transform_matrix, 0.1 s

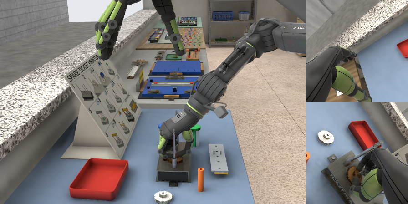R 503 -250 41, 5 -4 -100, 95 32 3, 6, tips 17 30 106, 18 60 108, 6 43 74, -10 40 66, -21 39 59. L 551 66 410, 0 0 -100, -100 0 0, 96, tips 15 12 123, 21 -106 124, 4 -106 125, -13 -107 122, -28 -104 102. Base. Camera 503 619 513, 6 -94 -33, -100 -5 -3
right matrix: -0.322 0.945 0.051 0.503 0.945 0.324 -0.043 -0.250 -0.057 0.035 -0.998 0.041; gripper: 0.006; thumb: 0.017 0.030 0.106; index: 0.018 0.060 0.108; middle: 0.006 0.043 0.074; ring: -0.010 0.040 0.066; little: -0.021 0.039 0.059
left matrix: 0.000 -1.000 -0.002 0.551 -1.000 0.000 0.002 0.066 -0.002 0.002 -1.000 0.410; gripper: 0.096; thumb: 0.015 0.012 0.123; index: 0.021 -0.106 0.124; middle: 0.004 -0.106 0.125; ring: -0.013 -0.107 0.122; little: -0.028 -0.104 0.102
base: 0.000 0.000 0.000

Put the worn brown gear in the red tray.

right gripper: 0.000; thumb: 0.018 0.036 0.104; index: 0.019 0.055 0.106; middle: 0.006 0.043 0.071; ring: -0.010 0.040 0.063; little: -0.020 0.039 0.057
left matrix: 0.000 -1.000 -0.003 0.551 -1.000 0.000 0.001 0.066 -0.001 0.003 -1.000 0.410
